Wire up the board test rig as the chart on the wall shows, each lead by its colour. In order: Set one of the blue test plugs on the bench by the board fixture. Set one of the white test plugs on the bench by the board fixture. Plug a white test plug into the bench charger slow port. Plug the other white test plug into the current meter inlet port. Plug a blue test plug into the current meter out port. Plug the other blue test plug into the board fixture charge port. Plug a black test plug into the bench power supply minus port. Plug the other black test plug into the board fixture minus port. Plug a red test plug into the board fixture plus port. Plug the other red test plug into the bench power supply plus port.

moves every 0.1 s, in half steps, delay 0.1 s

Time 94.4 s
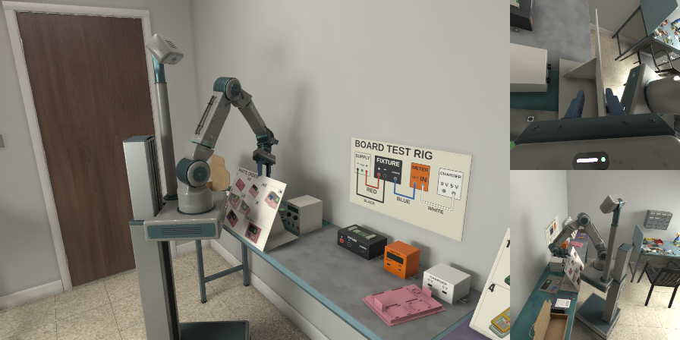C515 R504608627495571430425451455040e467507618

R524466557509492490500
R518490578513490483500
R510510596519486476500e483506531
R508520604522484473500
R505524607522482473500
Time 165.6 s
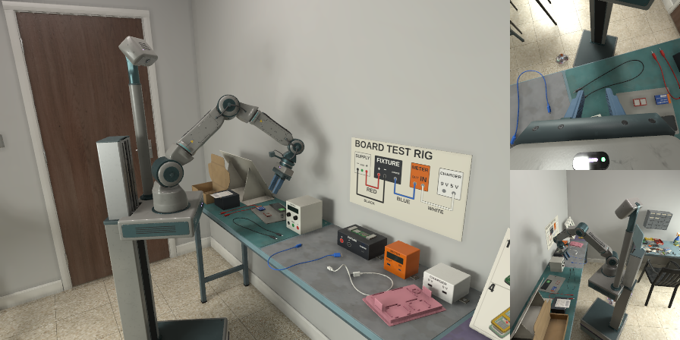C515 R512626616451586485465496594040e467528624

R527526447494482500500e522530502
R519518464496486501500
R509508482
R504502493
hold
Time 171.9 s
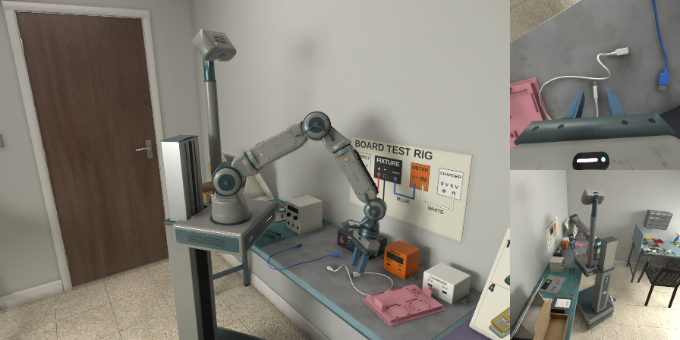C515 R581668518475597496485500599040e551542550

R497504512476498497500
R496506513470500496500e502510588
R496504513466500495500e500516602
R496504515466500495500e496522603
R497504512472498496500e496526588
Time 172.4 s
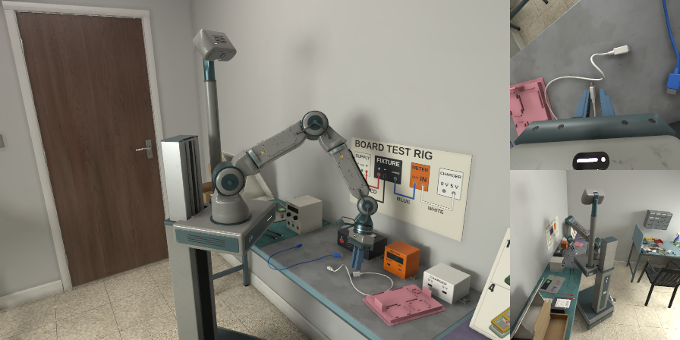C515 R580669520478594475485521596017e551543567

R498506508478500496500e495526569
R499512502482500497500e500528550
R499520498488500499500e505532533
R502518486e508524508
R503512474498500499500e510514488
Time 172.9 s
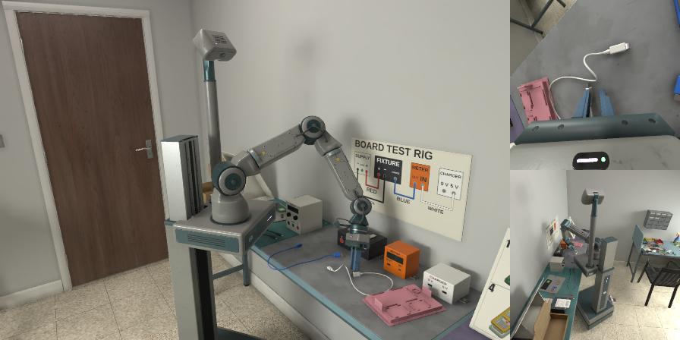C515 R580671522481588458485540590017e551550583

R505510466
R506514464
R504508470
R505506468504500499500
R503506476510500501500
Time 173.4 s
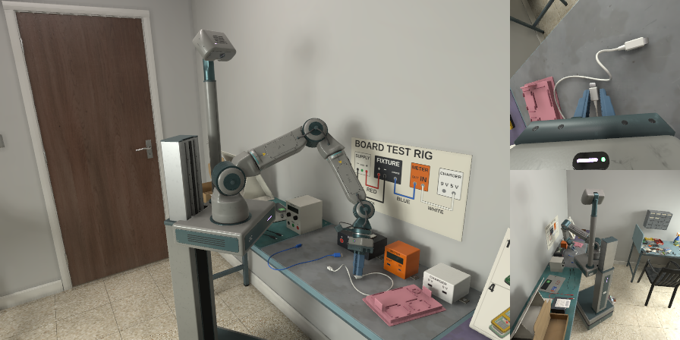C515 R581672515481588458485540590017e553552579

R502506486518500503500
R500508492524500505500
R502508494526500505500
R502506494520500504500
R501504496514500502500
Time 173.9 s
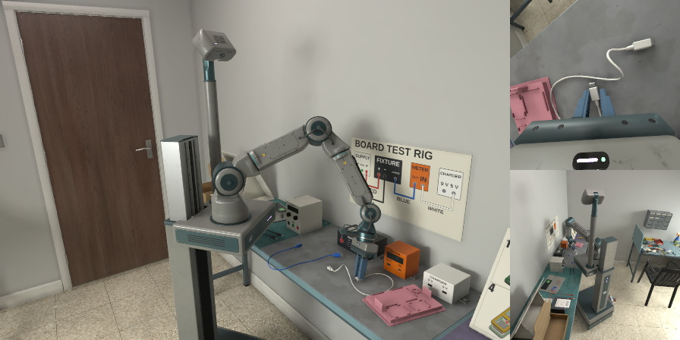C515 R581673513478594475484522596017e554548564

hold
R501502498502500499500
hold
R501502498500500500497
hold
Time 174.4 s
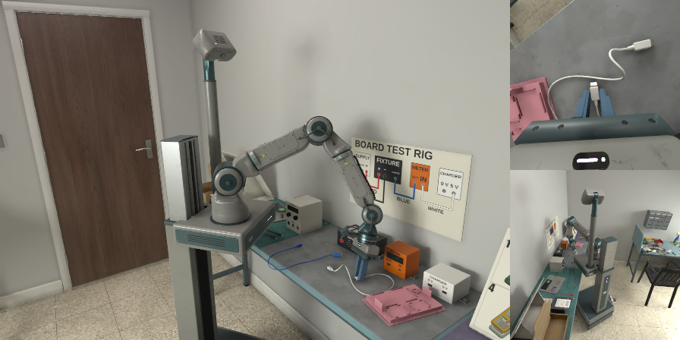C515 R581674513477595480484517597016e554547558

hold
hold
hold
hold
hold
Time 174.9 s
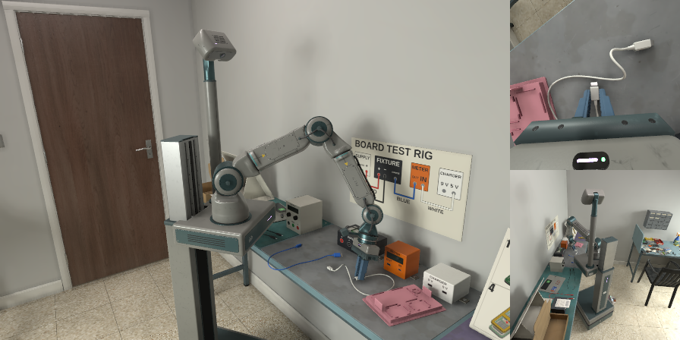C515 R581674513477595480484517597016e554548558

R500504500504500501500
R499504502512500501500
R498506506518500503500
R500508508520500504500
R499508510518500503500
R499506510514500502500
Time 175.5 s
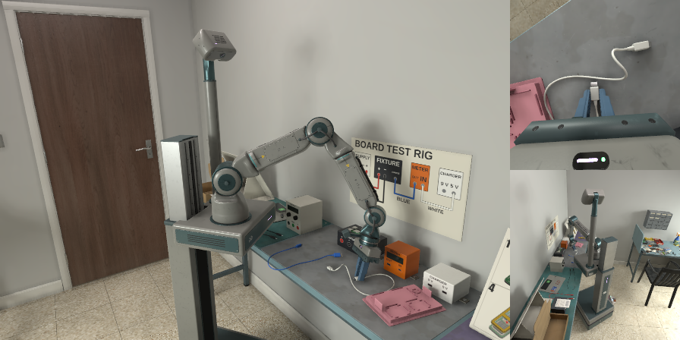C515 R581674513475596490484506599016e553547550

R499506510508500502492
R499506510504500501492
R499506510502498501492
hold
hold
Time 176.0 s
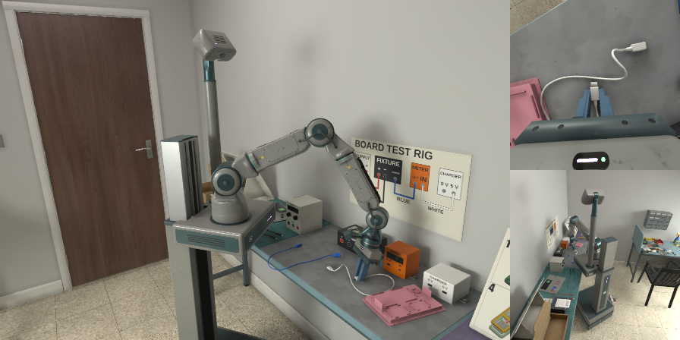C515 R581674513475597495484501599015e553548546

hold
R500486508
R498464506502502501500
R501442498500504500500
R504434495500510500500
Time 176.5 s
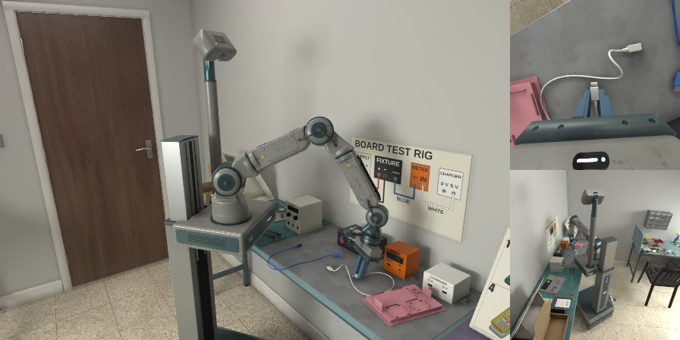C515 R581671514474597495484500599015e552545547

R510440488501522502500
R514452481501536502500
R518460474501544502500
R520466474501548504500
R520476474501550504500
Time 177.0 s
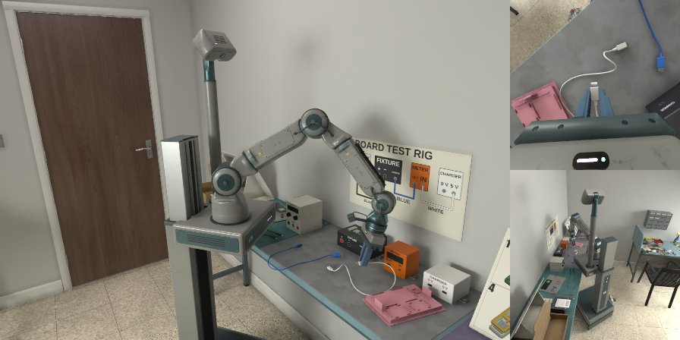C515 R584657511473596502507500600015e548539545

R522486475501550504500
R524494475501550502500e510526478
R522498473501550502500e511528476
R522500473503548503500e510528474
R522500473503548503500
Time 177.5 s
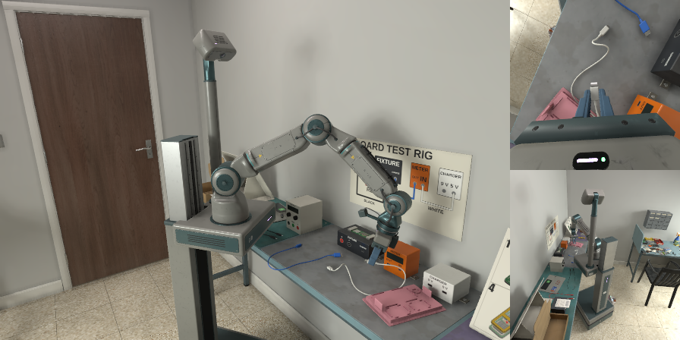C515 R589654505473595513546500589015e550544539

R522500473504550501500
R524500475502550501500
R522500473501550502500
R524498474503550503500
R525498472504550501500
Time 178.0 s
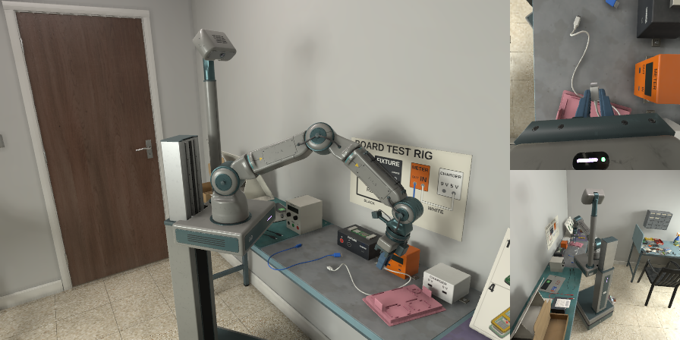C515 R595654497481594527582500557015e552551531

R525500472504550501500
R524500474502548501500
R524500474504548501500
R525498472504550499500
R525498470504550499500
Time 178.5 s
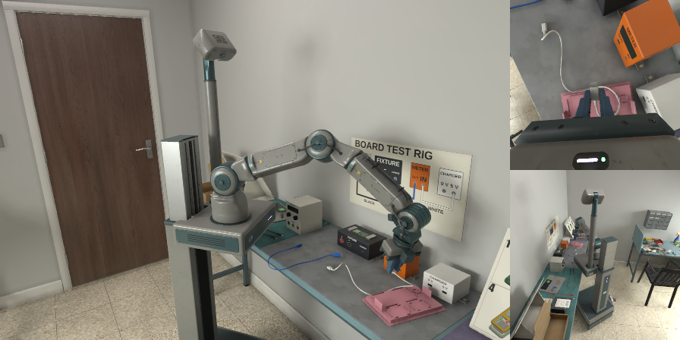C515 R601654491492594534598501520015e551556524

R525500472502550499500
R525500472502550499500e499510489
R525498470502550499500
R527498470502550499500
R526498468502550499500
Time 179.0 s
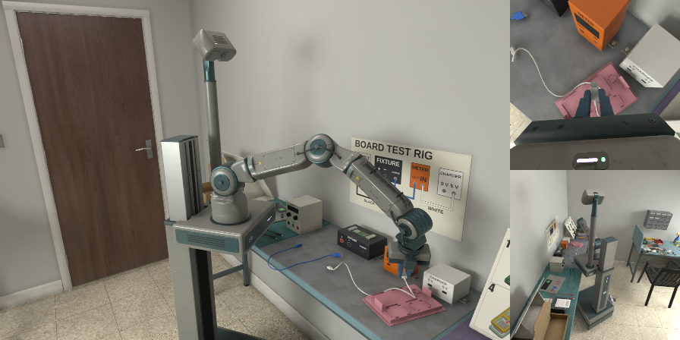C515 R608653483511592536596500471015e550558520

R526500468502548499500
R526500468502548499500
R526500468502550499500
R524498467502550499500
R521500469503546497500
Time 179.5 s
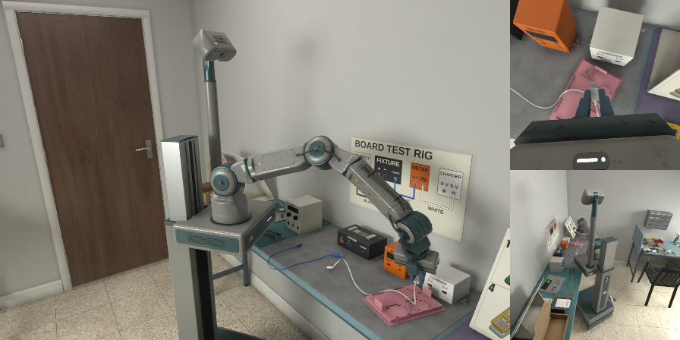C515 R614653474527592530574500433015e549559517

R519510476502536499500
R516524486501526498500
R514542496500514500500
R510554503500506500500
R509556505
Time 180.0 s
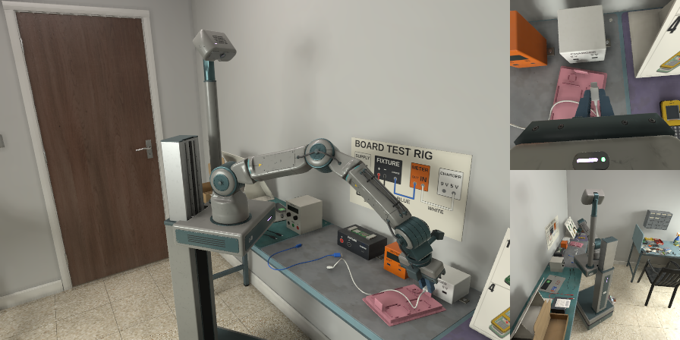C515 R619658469536591522552500415015e550562516

R510550507
R514532510
R518514511
R514502508
hold
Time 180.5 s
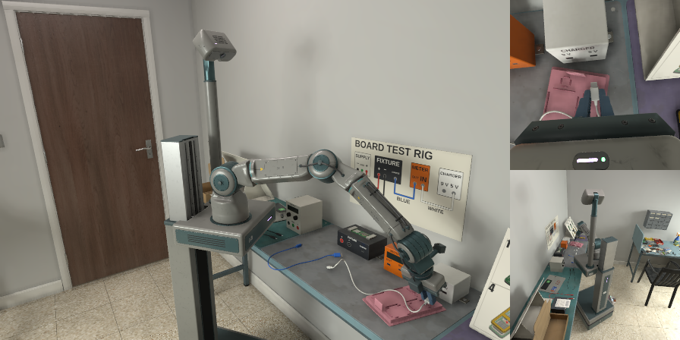C515 R622668471536591522552500414015e552571516

hold
hold
hold
hold
hold
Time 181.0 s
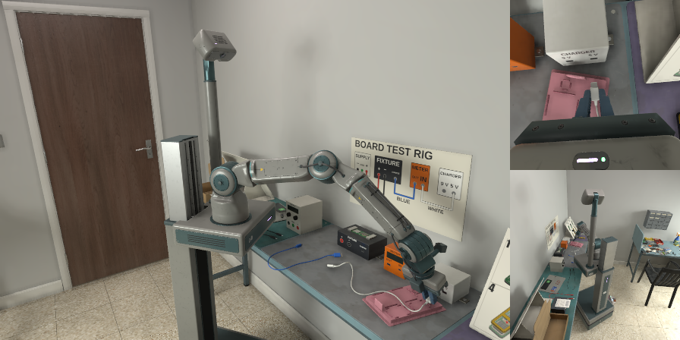C515 R623668471536591522552500414015e552571516

hold
hold
hold
R506500502496500505500
R512500503492500512500
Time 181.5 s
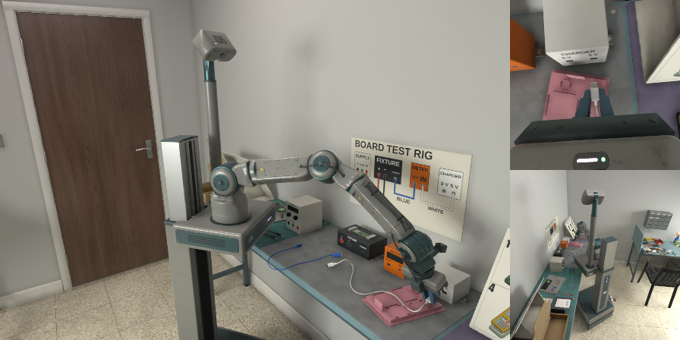C515 R623668471536591522552500414015e552571516

R517500505489500518500
R520500504488500520500
R523500507490500514500
R522502510494500507500
R523502515
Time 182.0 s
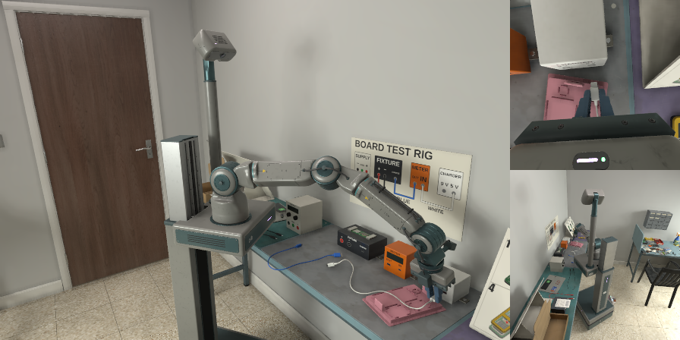C515 R628668472523596514551500414015e555578520

R522500517
R520502518
R518502516
R519500514
R518500511
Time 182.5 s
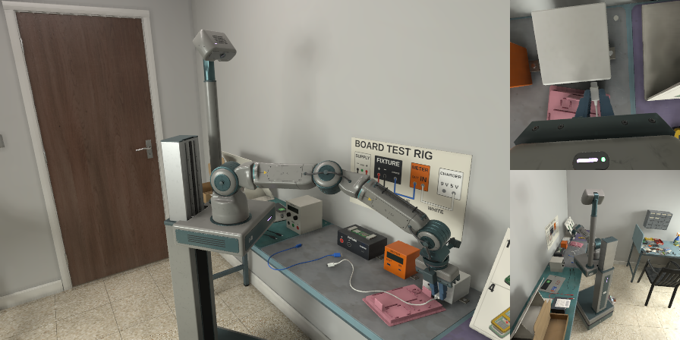C515 R633668477523597513551500414015e556582521

R519502514
R520502516
R520502516
R518502516502498499500
hold
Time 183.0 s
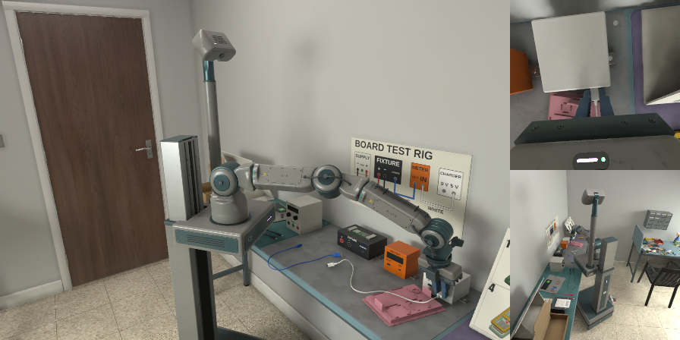C515 R636668478522597512551500414015e556586520

R511502512
R509502511
R503502505
R496502501
R494502500
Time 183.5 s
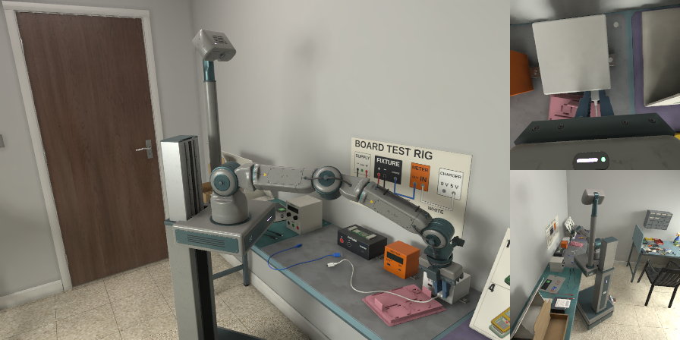C515 R636668478521597513551500414015e556586520

R494502500
hold
R494502500
R494502500499500502510
hold
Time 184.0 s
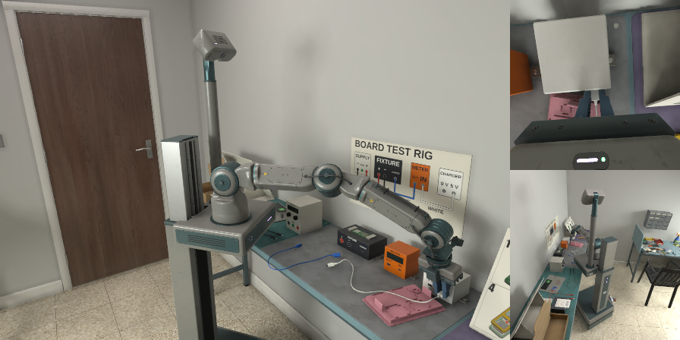C515 R636668478523596513552499414015e556584521

R496500499
R499500498502500501500
hold
R499500502
hold
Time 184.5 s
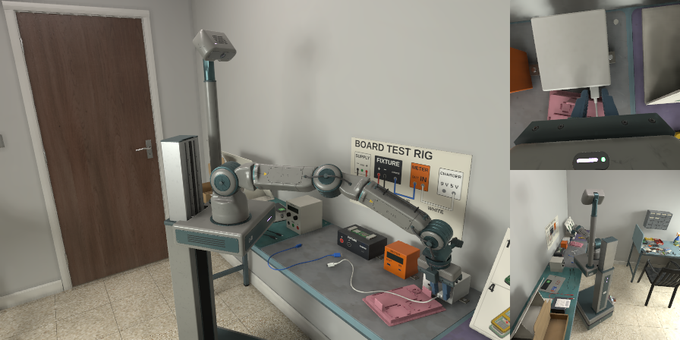C515 R635669477522597513551500414025e556584520

R503498505
hold
R500496500
R495480496
R489462495500498500500e501464513
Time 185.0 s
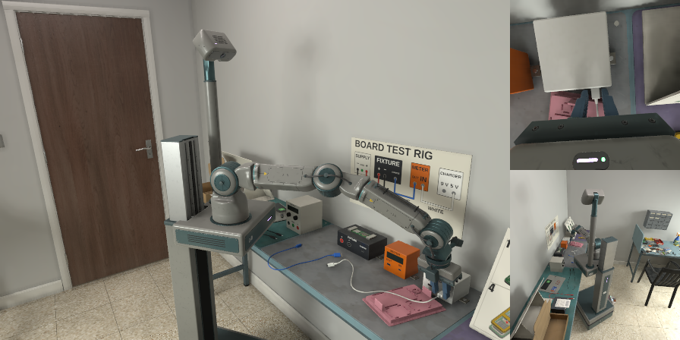C515 R635668478522597513551500414025e556584521

R482450499501492498500e503450519
R473450507501486498500e501438519
R465464521503474497500e496436520
R460480532503466497500
R458490540503462497500
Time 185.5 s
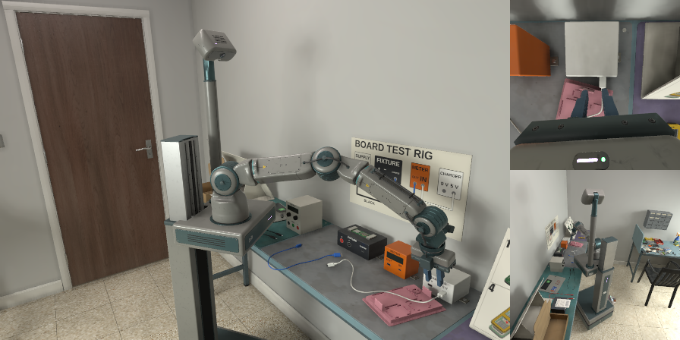C515 R628657480522596518563500422025e556571525

R457488542505460495500
R456488539505460495500
R456492537505460497500
R456496539505460497500
R456498539507460498500
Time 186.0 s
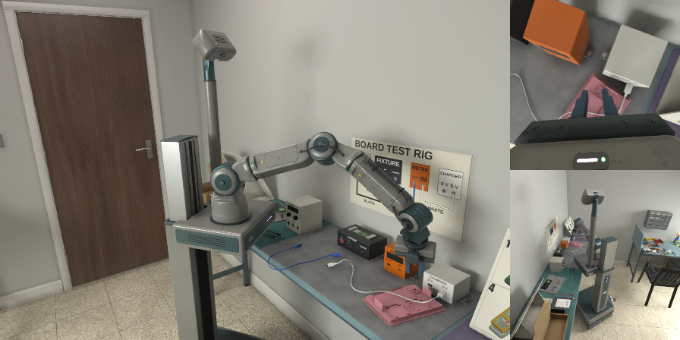C515 R617655490517594528586500449025e554558528

R454498537507460498500
R454498537506460500513
R454500539506460500500
R454500539506460500500
R454498539506460500500
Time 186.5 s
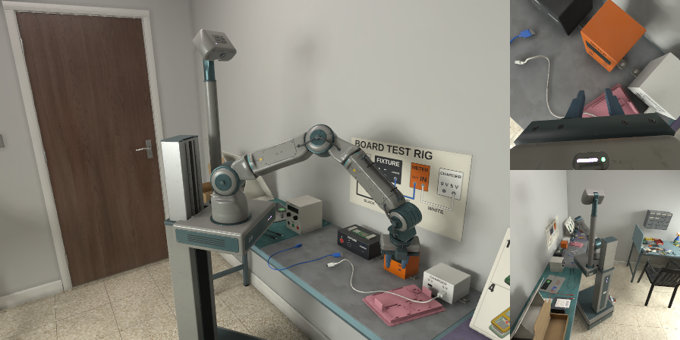C515 R606655500507592538598500482038e551552530

R454498539506460500500
R454498537506460500500e498486516
R452500536506460502500
R454500539506460502500
R452498536506460502500
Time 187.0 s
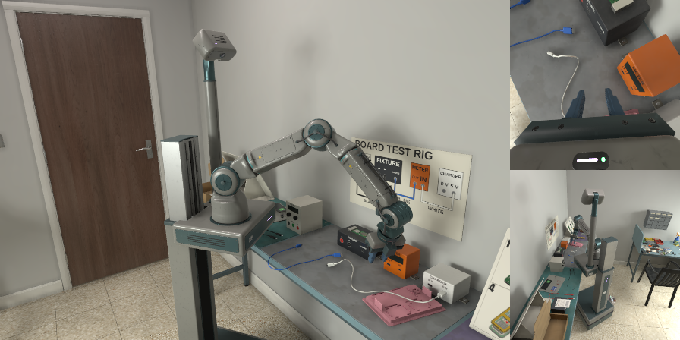C515 R594655510492590543598500518038e550547533

R452498536506460502500
R453500534505460504500
R452500536505460504500
R452500536505460504500
R453498534505462504500
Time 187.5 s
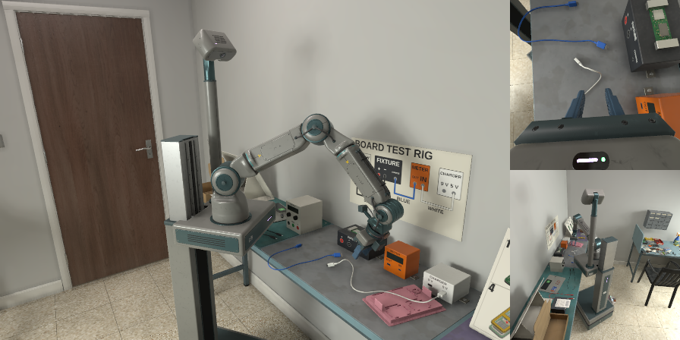C515 R581654520475587542586500551038e549543537

R453498534505460505500
R453498533505460505500
R453500534505460505500
R453500533505460505500
R454500531503462505500e499490539
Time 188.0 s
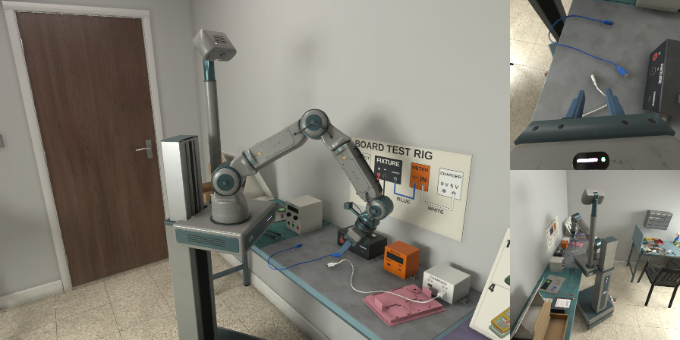C515 R569654529458584534563500578038e548539544

R459506526503466505500
R467516522503472505500
R480534513501482502500
R490548507
R497550503
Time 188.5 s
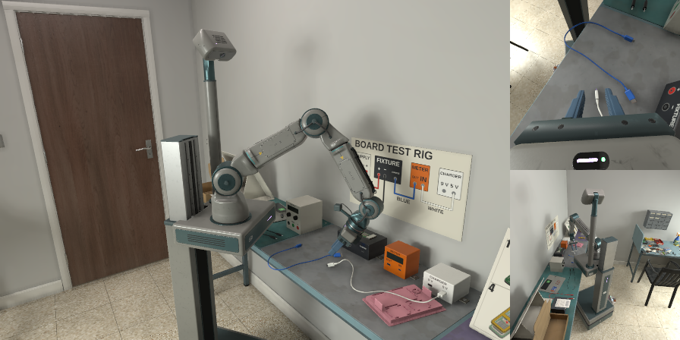C515 R561659534448582524542500591038e549539550

R500542500
R501524498500500500500
hold
hold
hold
hold
